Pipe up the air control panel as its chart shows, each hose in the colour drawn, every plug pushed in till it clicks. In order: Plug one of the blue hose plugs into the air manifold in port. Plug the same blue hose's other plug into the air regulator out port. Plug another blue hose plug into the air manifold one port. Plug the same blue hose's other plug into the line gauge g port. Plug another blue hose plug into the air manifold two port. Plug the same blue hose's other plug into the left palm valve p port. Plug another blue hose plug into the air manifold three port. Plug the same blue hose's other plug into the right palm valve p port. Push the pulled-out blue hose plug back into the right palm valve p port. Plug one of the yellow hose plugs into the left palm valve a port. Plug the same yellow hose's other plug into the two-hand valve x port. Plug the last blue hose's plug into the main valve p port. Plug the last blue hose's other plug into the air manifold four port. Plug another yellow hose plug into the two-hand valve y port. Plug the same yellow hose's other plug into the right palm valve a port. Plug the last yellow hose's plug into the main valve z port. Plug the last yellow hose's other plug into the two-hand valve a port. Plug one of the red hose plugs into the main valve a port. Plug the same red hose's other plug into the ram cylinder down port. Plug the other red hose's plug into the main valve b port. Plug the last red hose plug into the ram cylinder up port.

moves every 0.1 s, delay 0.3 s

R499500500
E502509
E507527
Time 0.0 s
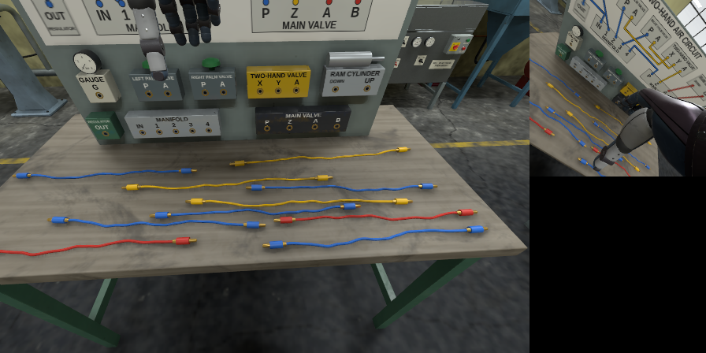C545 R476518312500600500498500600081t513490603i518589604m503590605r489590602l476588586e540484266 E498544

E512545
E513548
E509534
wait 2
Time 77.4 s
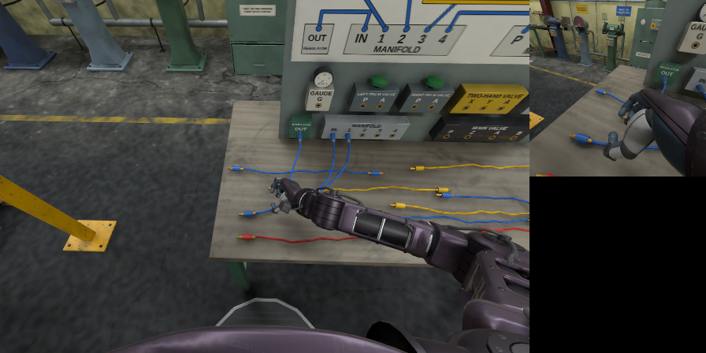C556 R501642326442582502499497600018t514518590i514560592m505537563r492534556l482533550e586598272 E502556

R489519499500497500500
R480536498500495500500
R481531498
hold
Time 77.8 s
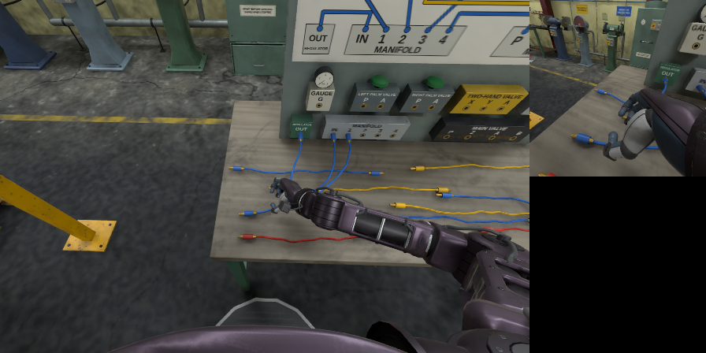C556 R501643326443582502499497600018t514518590i514560592m505537563r492534556l482533550e587598272 E502556

R499501499500500500500
R500500499
hold
R493504500
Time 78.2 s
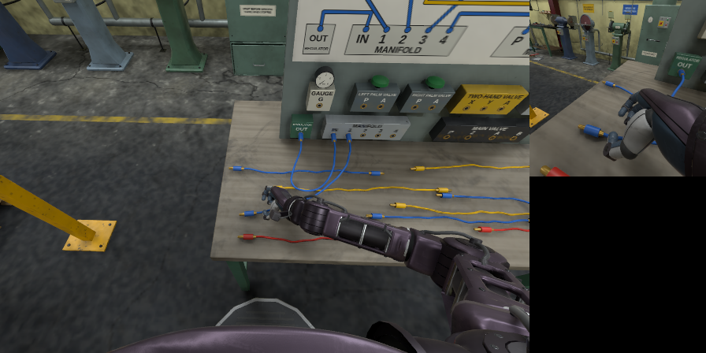C556 R496652326442582499495497600018t514518590i514560592m505537563r492534556l482533550e581604272 E502556

R483511498
R477517497
R478519497
R483518498
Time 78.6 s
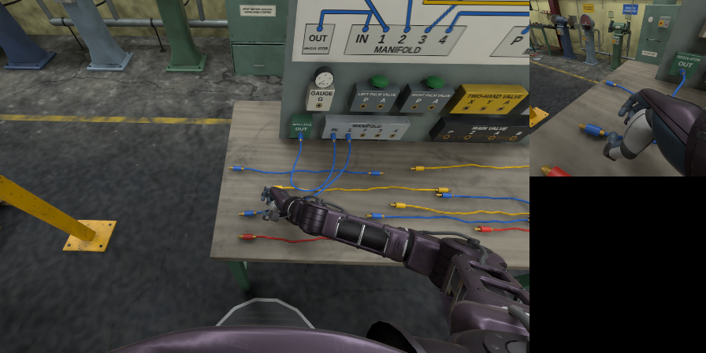C556 R494654326442582499495497600018t514518590i514560592m505537563r492534556l482533550e580604272 E502556

R490516499e488507500
R495512499
hold
hold
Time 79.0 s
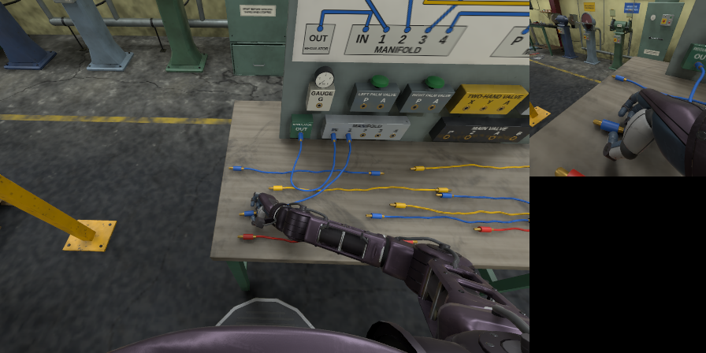C556 R487661325442582499495497600018t514518590i514560592m505537563r492534556l482533550e573610272 E502556

hold
Rt501505500i501495500
hold
Ri500495500
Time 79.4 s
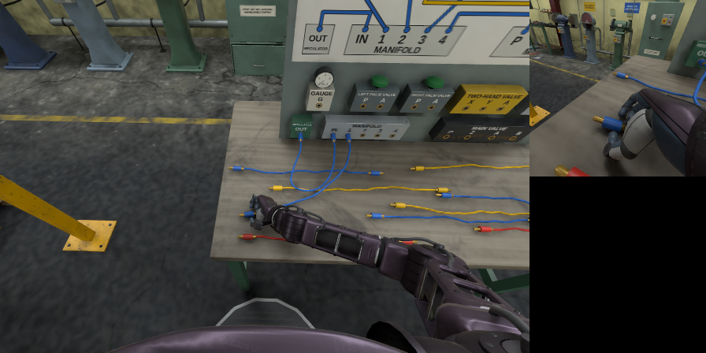C556 R486663325443582499495497600018t514518590i514560592m505537563r492534555l482533550e571611272 E502556

Rt500502500i500495500
Rt500502500i500495500
Rt500502500i501495500
Rt500497500i501495500
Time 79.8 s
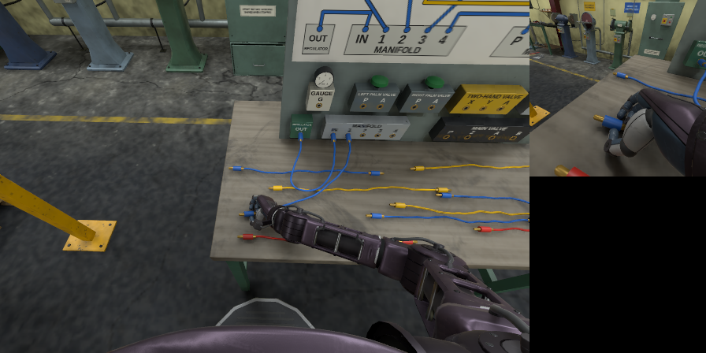C556 R486663325443582499495497600011t515523591i515555592m505537563r492534556l482533550e571611272 E502556

Ri501495500
Rt500505498i500496498
Rt501517493i502488492m500500498r500500498l500500499
Rt503525487i504482485m500500497l500500498
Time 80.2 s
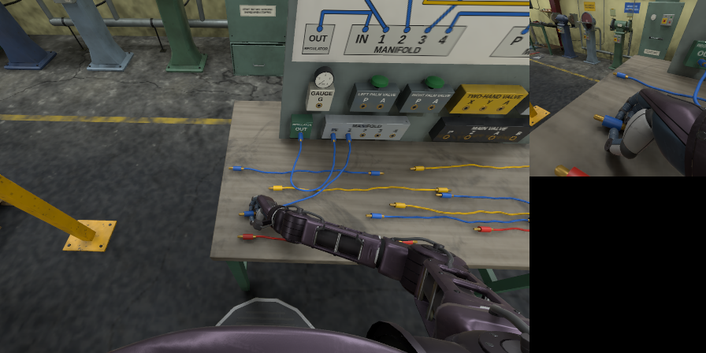C556 R486663325443582499495497600008t514522591i516549592m505537562r492534556l482533550e571611272 E502556

Rt504526485i505480483r500500497l501500498
Ri504479484m500500497l501501498
Rr500500498l501501498
Rt503525484m500500497r500500498l500500498
